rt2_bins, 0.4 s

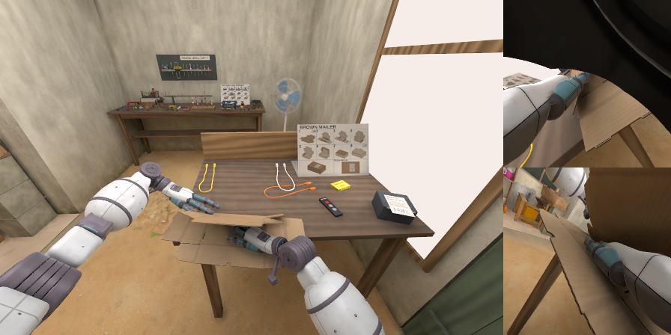R 673 13 759, 30 28 -91, 63 66 40, 34, tips 73 128 92, 37 176 120, 6 189 127. L 794 261 818, -7 -28 -96, 17 94 -29, 36, tips 76 -126 92, 43 -175 123, 6 -190 125. Base. Head 0 31. Camera 221 -1 1415, 85 0 -52, 0 -100 0

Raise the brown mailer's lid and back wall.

0 128 128 128 128 128 128 214 128 128 128 129 129 128 128 128 128 141 120 138 103 131 141 194 127 127 127 127 128 127 128 128 128 128 128 128 128 128
